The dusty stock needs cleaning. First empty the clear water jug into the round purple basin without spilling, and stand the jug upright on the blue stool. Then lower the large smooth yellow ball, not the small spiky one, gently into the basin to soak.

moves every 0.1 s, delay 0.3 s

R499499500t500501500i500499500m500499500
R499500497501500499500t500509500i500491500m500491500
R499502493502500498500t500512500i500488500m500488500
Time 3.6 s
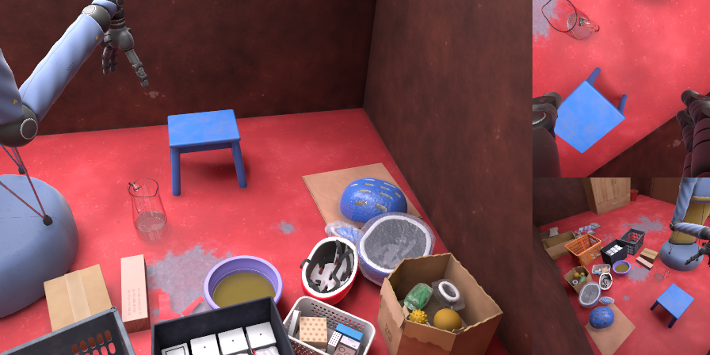C538 R378699645499600499420500560152t500408677i515590678m485590678e330678533

R498506486503501497500t500511499i500489499m500489499
R496511479504501496500t500507500i500500499m500500499
R495514472506501494500t500505502i500496501m500496501
R495518466508502493500t500498500i500497500m500497500
R495519463509502493500t500500499
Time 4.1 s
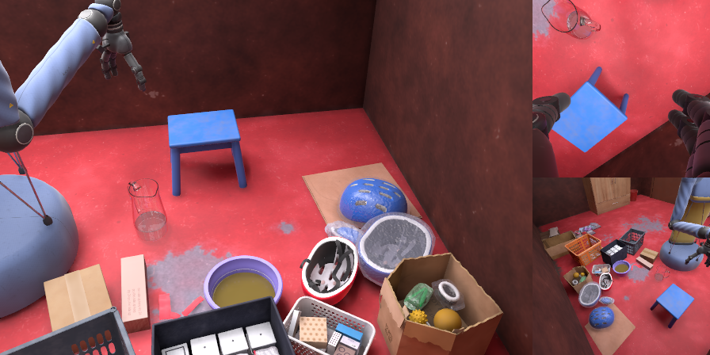C538 R378702641503600503421500561134t500421677i515577678m485577678e329678527

R494520462509502492500t500501499
R494520463509502492500t500510501i500493501m500493501
R496517469508501493500t500501500i500499500m500499500
R496513476507501495500t500504501i500496501m500496501
R496511479505501496500t500497499i500503499m500503499
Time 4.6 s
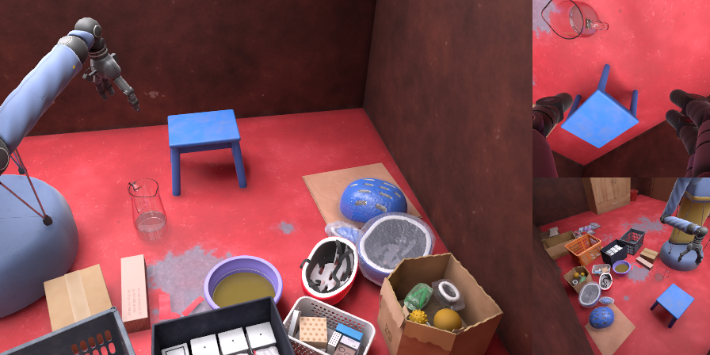C538 R376712622517597517423502564128t500424677i515574678m485574678e328675493

R495511480505500496500e541476462
R496511480505500496500e542475467
R494513477506501496500e538474471
R495515473507502495500e533473472
R494516470507502494500e517477474
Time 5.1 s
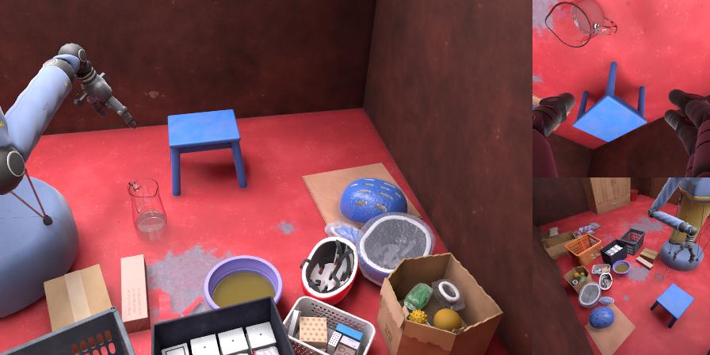C538 R375720609526593527425502566126t500425677i515573678m485573678e352661464

R495518466507502493500e506479472
R495523458509502491500
R494528450511502489500
R493529448512503488500
R493530448512503488500
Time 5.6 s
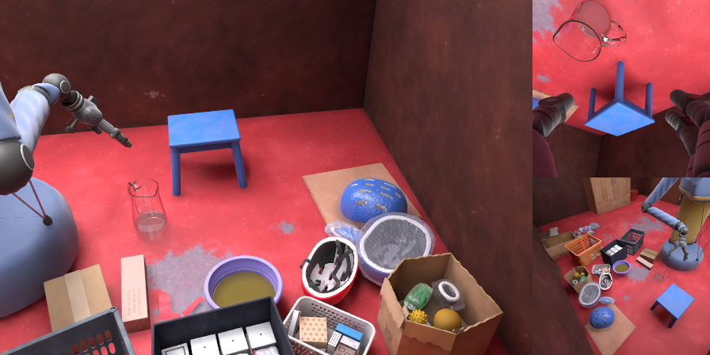C538 R373729593537585538427501568127t500425677i515574678m485574678e366648449

R494526454511503490500
R495523461509502491500
R495519469507502493500
R496514476506502495500
R498510483504501496500e494500498
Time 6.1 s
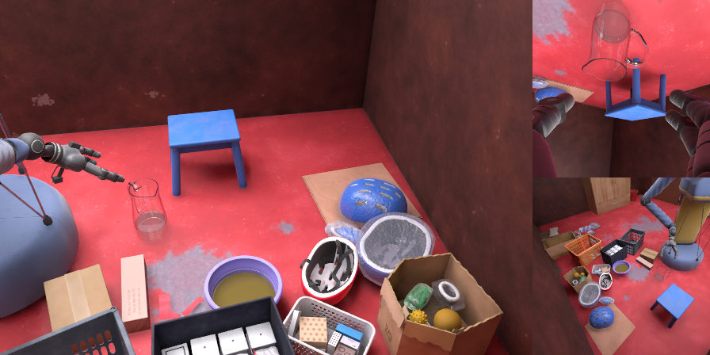C538 R370744566554566552430500572127t500425677i515574678m485574678e358637431

R498507490502501497500
R500503496
hold
hold
hold
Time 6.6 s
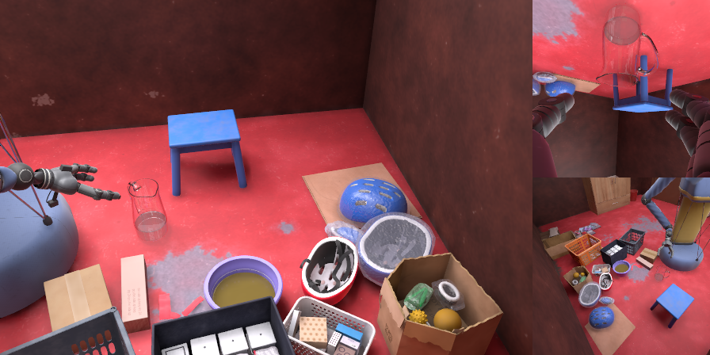C538 R369750556560557556432500573127t500425677i515574678m485574678e352636428

hold
hold
R500499501
hold
R500499501
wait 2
R501502501
R502506502
R504511504
R505516505
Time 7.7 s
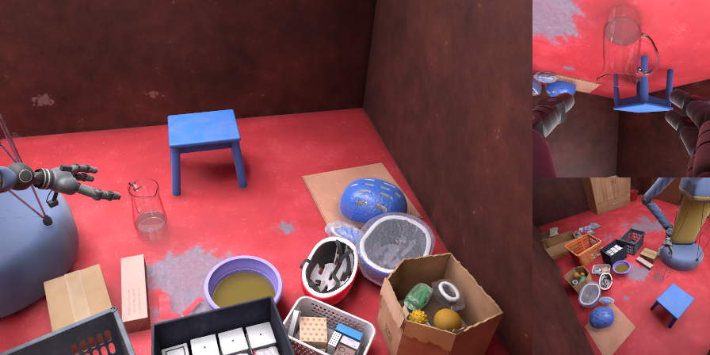C538 R369750556560557556432500573127t500425677i515574678m485574678e351636428

R508522506
R510525507500501500500
R510527508
R510527508
R510523506
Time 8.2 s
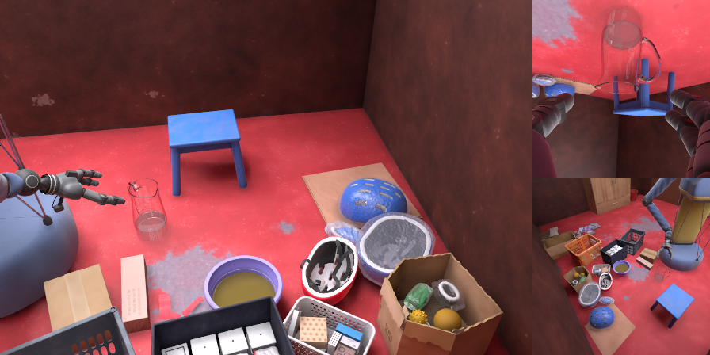C538 R372758559560557556432500573127t500425677i515574678m485574678e351640432

R506518505
R504512504499501500500
R503508502
R501504501
hold
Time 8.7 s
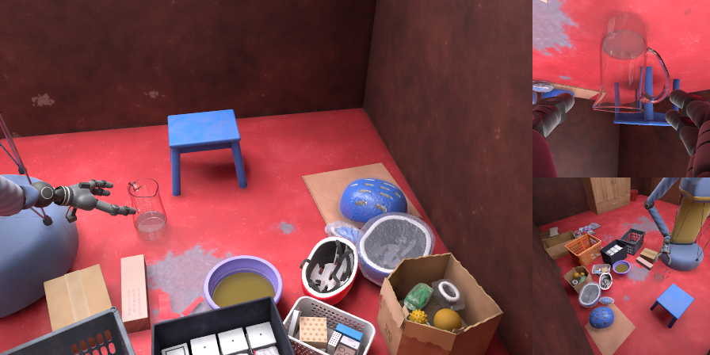C538 R377771562561557555433500574127t500425677i515574678m485574678e349647440

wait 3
R500499500
hold
R500499499
hold
R499499500
hold
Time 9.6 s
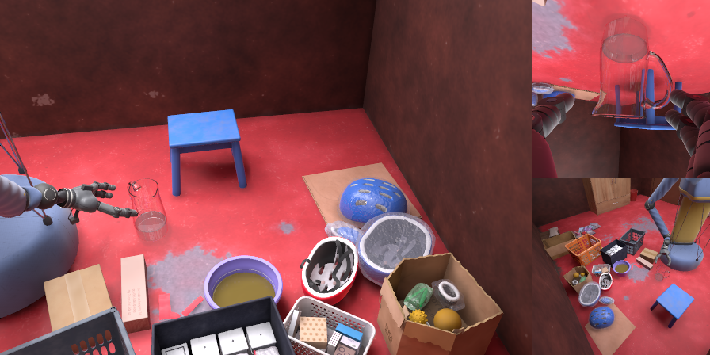C538 R377774563561557554433500575127t500425677i515574678m485574678e348649441

R500500501
R502502502
R505504504
R508509507
R511513511
R514517513500499500500e508510516
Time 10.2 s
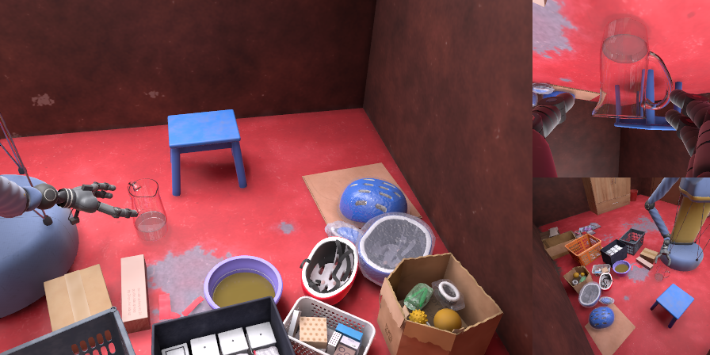C538 R378774563561557554433500575127t500425677i515574678m485574678e348649442

R517520516e510511519
R518521517
R518520517
R516517514
R514514513
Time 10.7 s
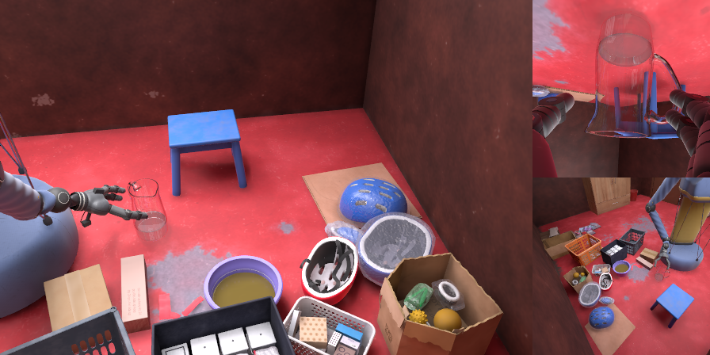C538 R384782569561557555433500574127t500425677i515574678m485574678e350654449

R511510510
R508507508
R505504505
R503502503
hold
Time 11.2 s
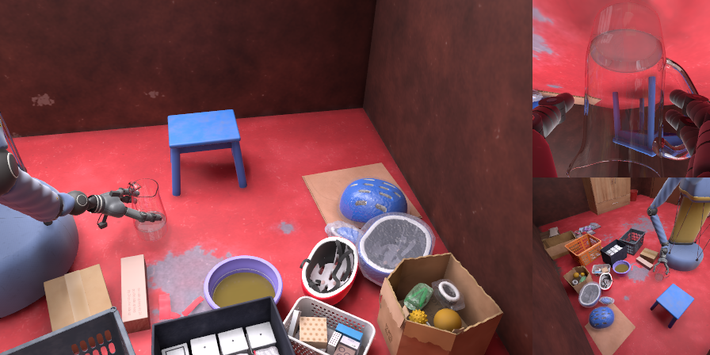C538 R393792576561557555433500574127t500425677i515574678m485574678e351659459

hold
R500499500t500506500i500495500m500495500
Rt500514500i500487500m500487500
Ri500487500m500487500
Ri500487500m500487500
Ri500501500m500487500
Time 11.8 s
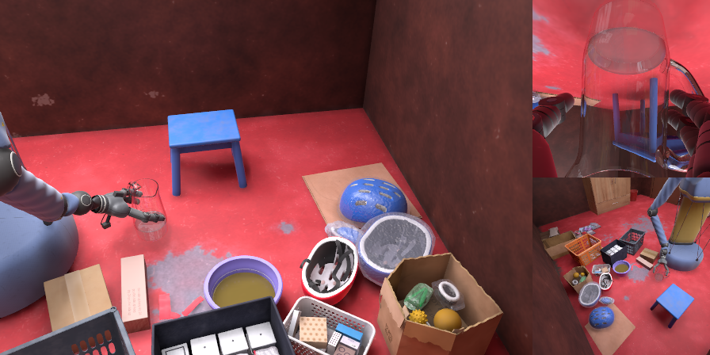C538 R394793578561557555433500574125t500426677i515573678m485573678e352660461

Rt500495500i500498500m500499500
R501499499t500503501i500490501m500492501
Rt500517501i500479501m500482500
Rt500528499i500473500m500475499
hold
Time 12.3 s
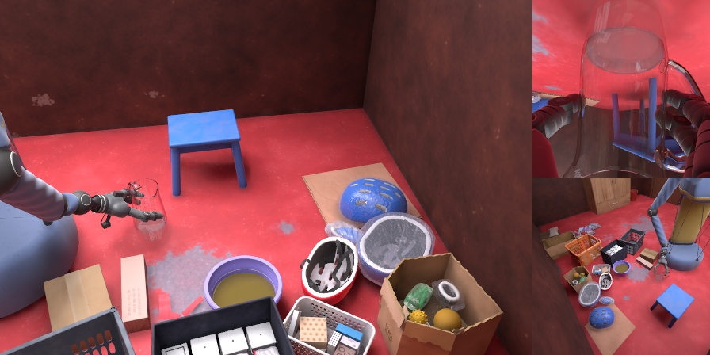C538 R394793578561557555433500574104t500436677i515566678m485560678e352660461

Rt500530497i500471498m500473497
hold
hold
hold
R500496499
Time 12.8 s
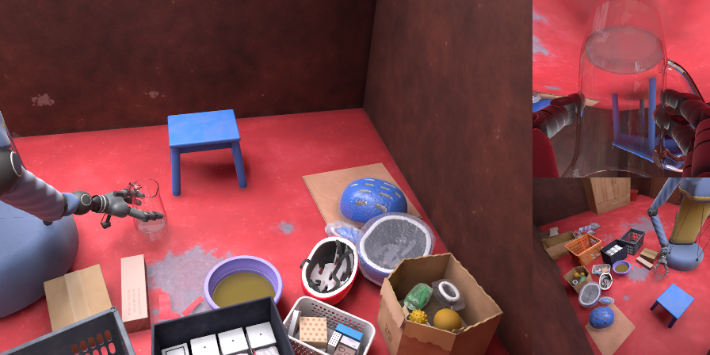C538 R394793578561557555433500574099t500438677i515562678m485558678e352660461

R501492499
R502485499
R504479498501501500500
R508475495501502501500
R514470490501504501500
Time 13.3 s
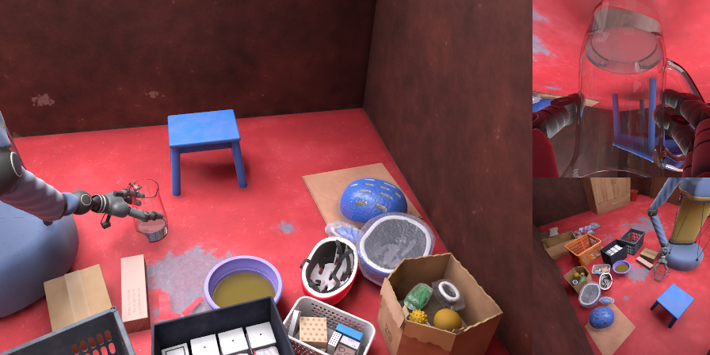C538 R394793578561558555433500574099t500438677i515562678m485557678e352660460

R521470486502506502500
R527472484504508503500
R535474480505510504500e516484483
R540478477506511504500
R543481475507511506500
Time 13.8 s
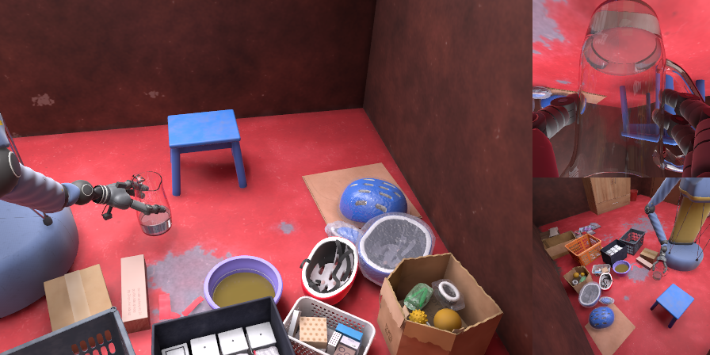C538 R401781574563558552437498578099t500438677i515561678m485557678e357654452

R543482474508512507500
R543483474510512507500
R543484475512512507500
R541485476513511507500
R540486476514511508500
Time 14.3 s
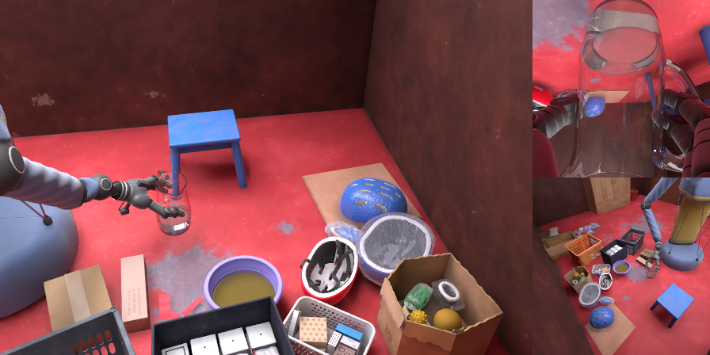C538 R423771561567560545456483588099t500437677i515561678m485556678e365644442

R537487476514510508500
R536488478514510507500i500475498m500477498
R535490478515510506500e506491494
R534491479516510506500
R532491481516509506500
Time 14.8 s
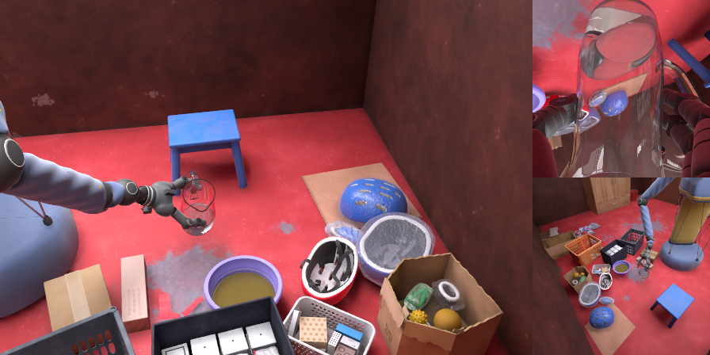C538 R446765548568558545480456588099t500436677i515560678m485555678e370635434

R531492481516508505500
R528493482516508504500
R524494484514507503500
R519494487512506503500
R515494490510505502500
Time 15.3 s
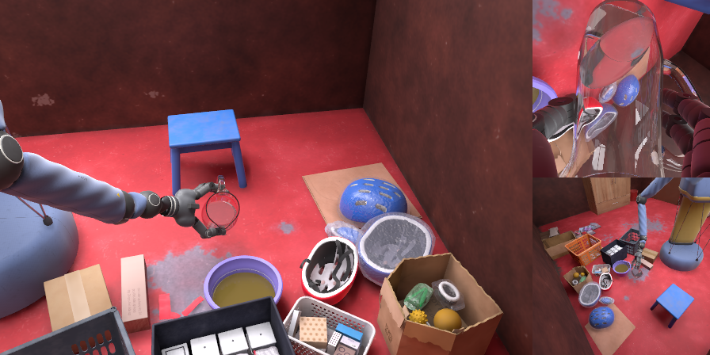C538 R465762537570553549501432573099t500435677i515559679m485554678e372632432

R511495493508503501500
R506496495505502501500
R503496497503501500500
hold
R499495500502500500500
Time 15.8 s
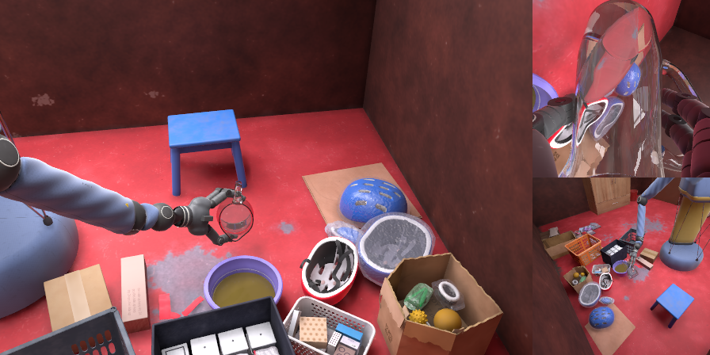C538 R475761530572546551511419558099t500435677i515558679m485554678e369635433

hold
hold
R500496500502499501500
R500495501503498503500
R500496500504498504500
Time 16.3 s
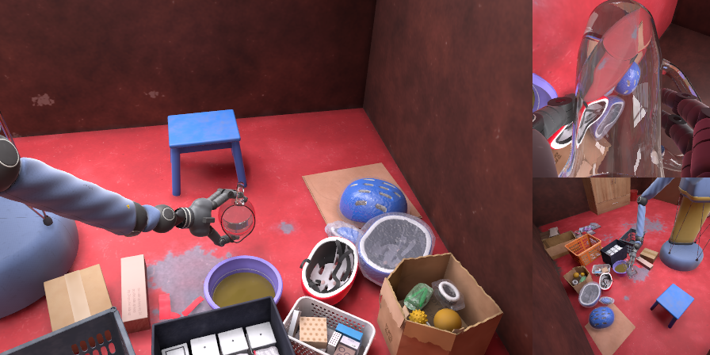C538 R476761530573546551512418557099t500434677i515558679m485554678e369635433

R501497498506497504500
R501501496509497504500
R502503495512498504500i500478498
R500506494514499504500
R501505494514499502500
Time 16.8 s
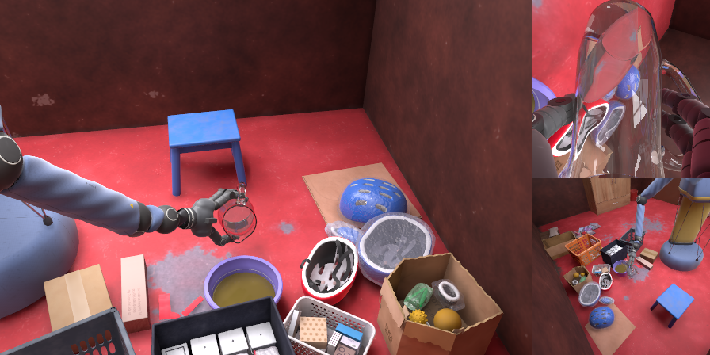C538 R477761530568547556514417554099t500434677i515558679m485554678e371633433

R501506494514500502500
R501506494513500502500
R501504495512500502500
R500502495510501502500
R500500496509501501500
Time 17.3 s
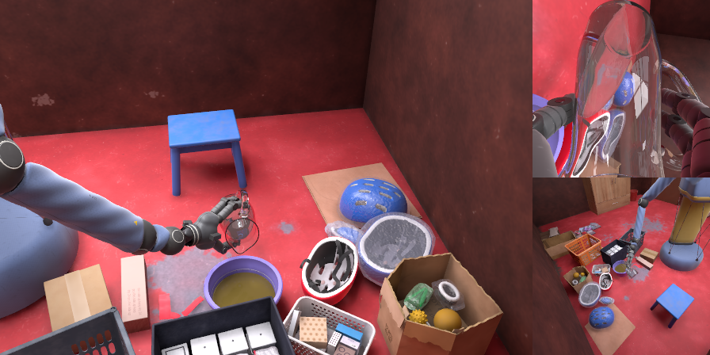C538 R478766527564537567518408534099t500434676i515558679m485553678e368640438

R500498496508500501500
R500495496508500501500
R500494497507500501500
R500494497507500501500t500537497i500472497m500474496
R501494496507500501500
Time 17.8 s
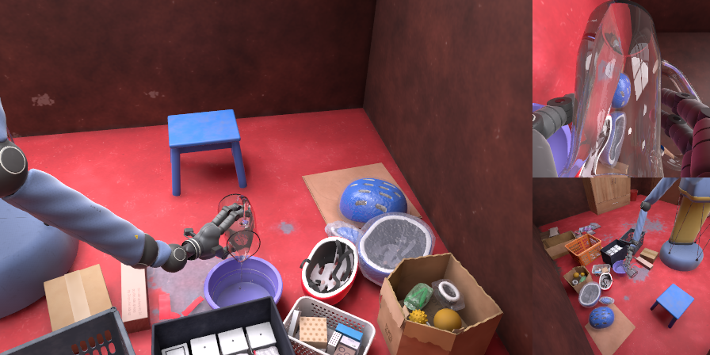C538 R478769525564528572520404520099t500434676i515557679m485553678e365646445

R500494496507500501500
R500494496507500501500
R500494496507500501500
R500493497507500501500
R501493496507501501500
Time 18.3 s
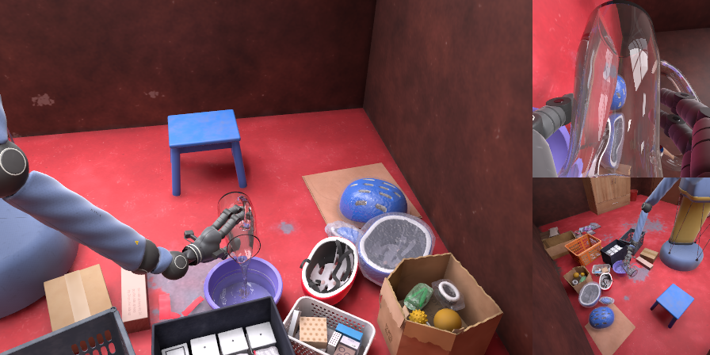C538 R478767523563521575522403508099t500433676i515556679m485552678e364649449

R501493496507501501500
R501494495507500501500
R500494494507500501500
R501493494508500501500
R502492493508500501500
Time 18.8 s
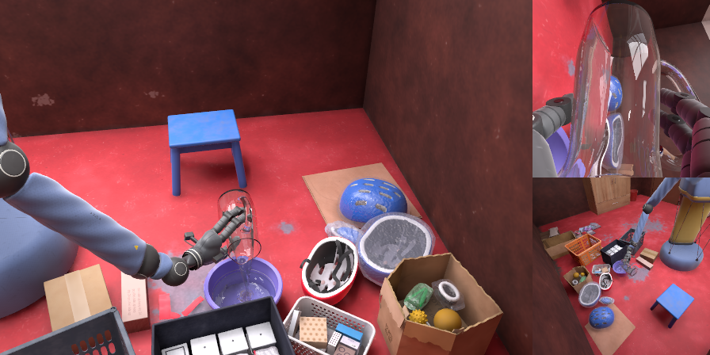C538 R479765521563514576524403497099t500433676i515556679m485552678e362652452

R502492493508500501500
R501493492508500501500
R501493491509500501500
R501493491509500501500
R501493493508500501500
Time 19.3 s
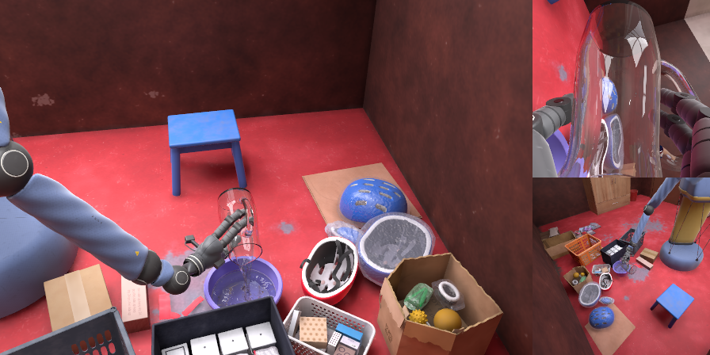C538 R479763518563505578526405485099t500433676i515556679m485552678e362655456

R500494495506500501500
R500496497
R501496499502501500500
hold
hold
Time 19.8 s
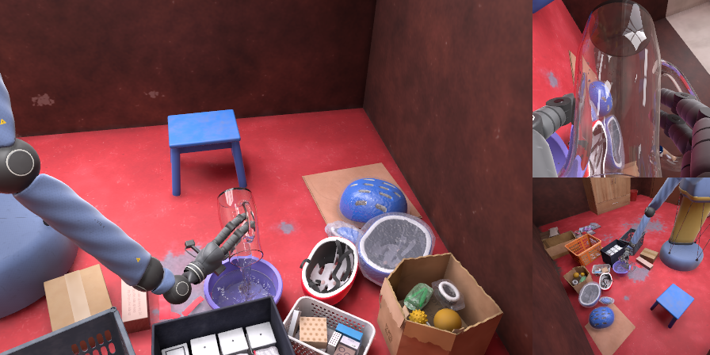C538 R480761513562496578529408473099t500433676i515556679m485552678e362658462

R499497500
hold
hold
hold
hold
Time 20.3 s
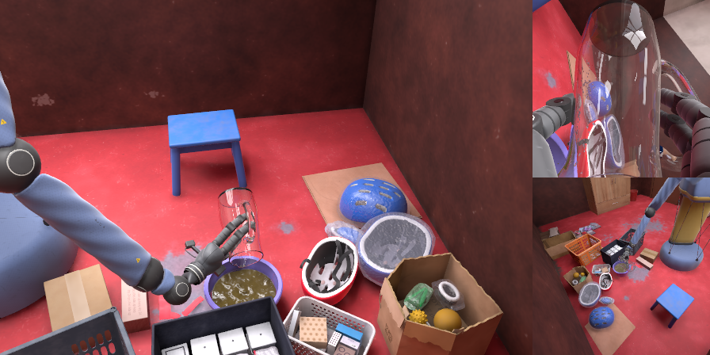C538 R480761513563496577528408472099t500433676i515556679m485552678e362658463

hold
R500495500
hold
hold
hold
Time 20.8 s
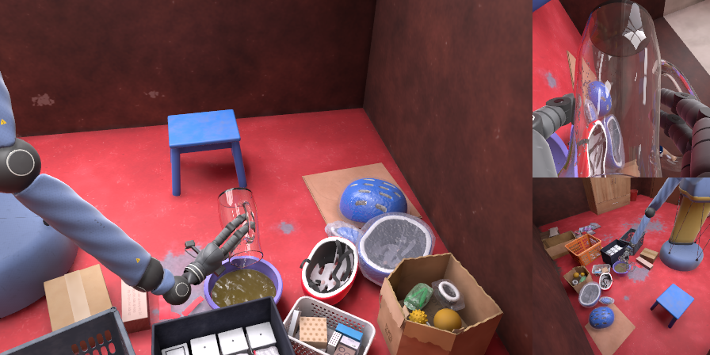C538 R480761513563496577528408472099t500433676i515556679m485552678e362658463

hold
hold
hold
hold
hold
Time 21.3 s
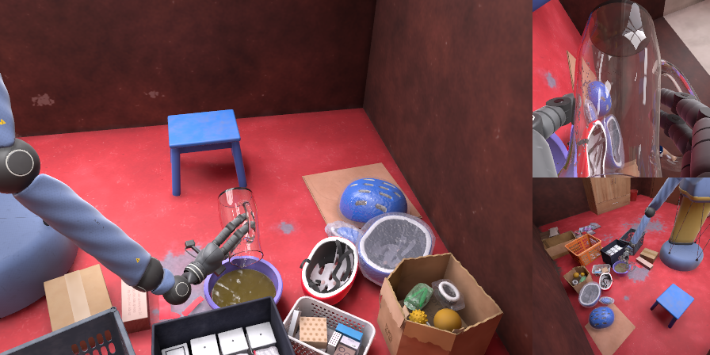C538 R480761513563496577528408472099t500433676i515556679m485552678e362658463

hold
hold
hold
hold
hold
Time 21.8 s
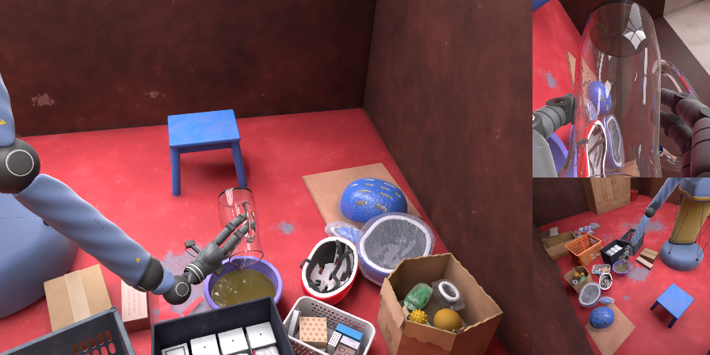C538 R480761513563496577528408472099t500433676i515556679m485552678e362658463

hold
hold
hold
hold
R499498503498500499500
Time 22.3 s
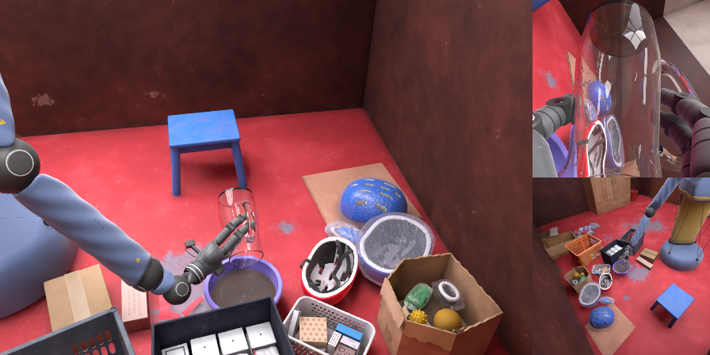C538 R480761513563496577528408472099t500433676i515556679m485552678e362658463

R498499507495500499500
R497500511491500499500
R496501514486500498500
R496499518481499496500
R494496523478499496500e513472464
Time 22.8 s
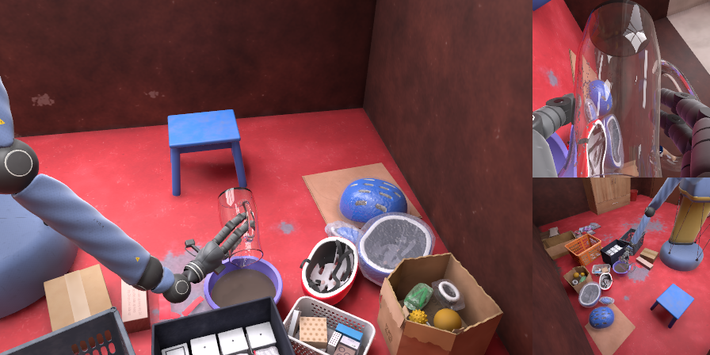C538 R480761514563498578527407476099t500433676i515556679m485552678e361657461

R492490527477498496500e519466461
R490484531477496496500e522464465
R488476537478494495500e527463470
R486471542480493495500
R485468546482492495500
